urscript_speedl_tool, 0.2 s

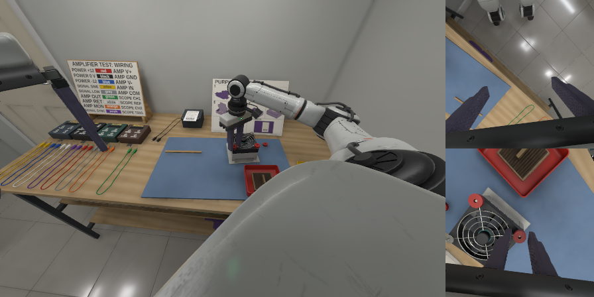R 51 441 492, 0 100 0, -79 0 -61, 34. L -280 184 161, 0 100 0, -69 0 -73, 128. Base. Head -47 43. Camera 548, 0 68 73, 100 0 0

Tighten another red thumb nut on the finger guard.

speedl(in_tool([-0.002, 0.001, -0.001, 0.03, 0.03, -2.05]), a=5) # right
rq_move(187) # right
speedl(in_tool([0.000, 0.000, 0.000, 0.00, 0.00, 0.00]), a=5) # left
rq_move(0) # left
set_base([0.000, 0.000, 0.00])
set_head([0.00, 0.00])
